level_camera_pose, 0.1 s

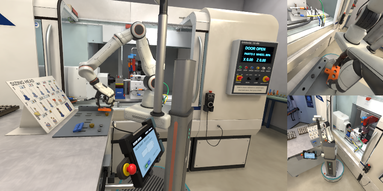R -272 290 981, -15 97 18, 96 10 25, 39, tips 21 25 177, 22 110 178, 9 62 91, -14 58 81, -31 59 73. Base. Camera 1273, 1 20 98, 100 -4 0
R432572495485597518596510525039t500500500i500500500m500500500r500500500l500500500 B500500500

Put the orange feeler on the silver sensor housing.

R432569495485597519597510524024t501522496i502479496m500501498r500502499l501500500
